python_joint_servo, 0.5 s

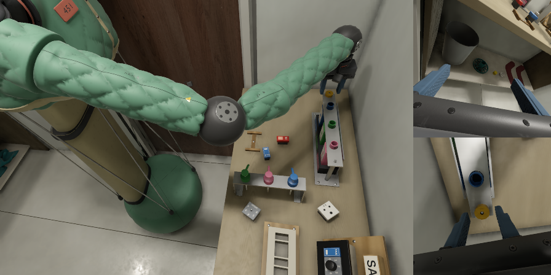R joints 63 11 -75 61 63 -85 139, 918 36 960, 0 0 -100, -100 3 0, 46. L joints -39 -4 1 113 63 -30 123, 397 130 756, 79 -43 -44, -31 -89 33, 110. Torso joints 919. Base. Camera 640 -683 1693, -19 57 -80, 98 8 -17
right.servo_j([1.104, 0.191, -1.314, 1.066, 1.091, -1.481, 2.434])
right.gripper.move(0.046)
left.servo_j([-0.679, -0.072, 0.010, 1.966, 1.106, -0.530, 2.154])
left.gripper.move(0.110)
torso.move(0.919)
base.move(0.000, 0.000, 0.000)

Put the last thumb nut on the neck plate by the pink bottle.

right.servo_j([1.103, 0.334, -1.321, 1.285, 1.120, -1.524, 2.348])
left.servo_j([-0.679, -0.071, 0.009, 1.965, 1.107, -0.528, 2.152])
